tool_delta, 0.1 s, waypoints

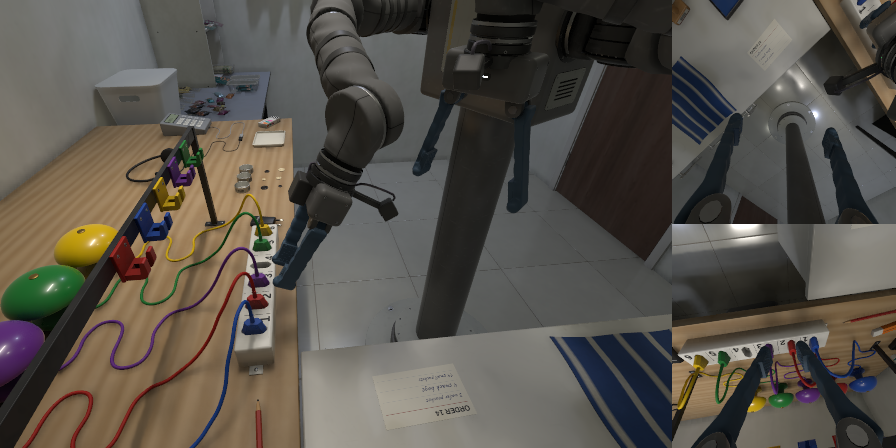R -80 364 393, -46 88 -13, 18 -6 -98, 38. L 175 228 415, 0 100 0, -71 0 71, 124. Camera 1282, 0 58 81, 100 1 0

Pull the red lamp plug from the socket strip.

R501511512499496502500 L500500500500500500500
